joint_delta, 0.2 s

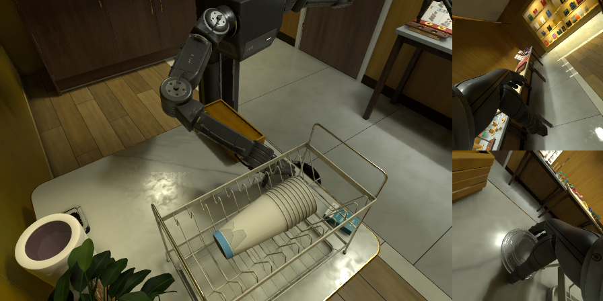R joints 50 66 -68 83 113 -58 -74, 483 -329 758, 1 0 -100, 27 96 0, 81, tips 13 -11 103, 18 92 103, 4 96 102, -11 88 102, -23 86 87. L joints 63 71 -34 96 63 -65 21, 590 432 1098, 38 1 -93, -93 -5 -38, 81, tips 12 14 101, 18 -92 103, 3 -93 104, -10 -93 101, -24 -92 83. Torso joints 651. Base. Camera 780 -879 1509, -49 50 -71, 72 69 0

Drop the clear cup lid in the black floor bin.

R501498496503493501508496t499510502i500492503m500494502r501497501l500500500 L502498499499499498499500t500501500i500500500m500500500r500500500l500500500 B500500500
